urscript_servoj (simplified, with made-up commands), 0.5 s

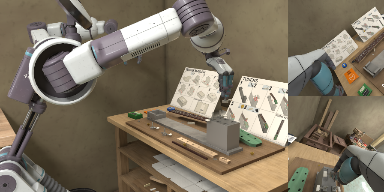R joints 144 23 -121 89 96 -109 153, 765 -179 260, -1 -8 -100, -15 -99 8, 0, tips 21 47 153, 24 70 155, 9 54 87. L joints 63 109 -26 121 93 -57 26, 561 515 353, 1 0 -100, -100 0 -1, 42, tips 21 -15 153, 21 -100 155, 9 -54 93. Torso joints 422. Base. Camera -19 -1274 566, 33 92 -23, 94 -35 -4
right: servoj([2.5050, 0.4071, -2.1132, 1.5457, 1.6806, -1.9016, 2.6773])
right: rq_move(255)
right: set_thumb([0.021, 0.047, 0.153])
right: set_index([0.024, 0.070, 0.155])
right: set_middle([0.009, 0.054, 0.087])
left: servoj([1.1062, 1.9002, -0.4490, 2.1168, 1.6251, -0.9863, 0.4581])
left: rq_move(166)
left: set_thumb([0.021, -0.015, 0.153])
left: set_index([0.021, -0.100, 0.155])
left: set_middle([0.009, -0.054, 0.093])
set_torso([0.422])
set_base([0.000, 0.000, 0.0000])

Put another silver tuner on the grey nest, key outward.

right: servoj([2.4368, 0.4203, -2.1587, 1.5463, 1.6573, -1.8426, 2.7382])
right: set_thumb([0.022, 0.051, 0.152])
right: set_index([0.025, 0.066, 0.154])
right: set_middle([0.009, 0.054, 0.086])
left: servoj([1.1076, 1.9030, -0.4507, 2.1192, 1.6249, -0.9855, 0.4590])
left: rq_move(165)
left: set_thumb([0.021, -0.015, 0.154])
left: set_index([0.021, -0.101, 0.155])
left: set_middle([0.009, -0.055, 0.093])
set_base([0.000, 0.000, -0.0001])
